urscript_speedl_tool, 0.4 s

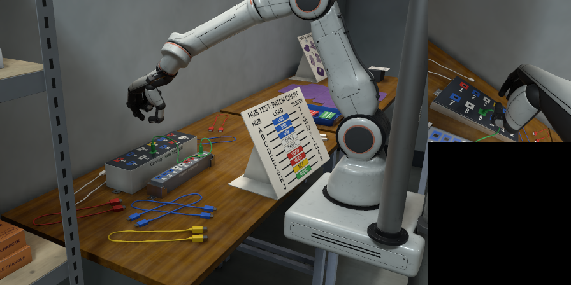R -213 483 1457, 3 99 15, -81 -7 58, 8, tips 24 46 154, 25 88 157, 9 62 105, -14 57 94, -30 55 85. Base. Camera 1560, 0 36 93, 100 -1 0

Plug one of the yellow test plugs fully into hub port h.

speedl(in_tool([-0.001, 0.000, -0.002, 0.00, 0.00, 0.00]), a=5)
rq_move(233)
set_thumb([0.000, -0.008, 0.014])
set_index([-0.005, 0.014, 0.018])
set_middle([0.000, 0.000, 0.000])
set_ring([0.000, 0.000, 0.000])
set_little([0.000, 0.000, 0.000])
set_base([0.000, 0.000, 0.000])
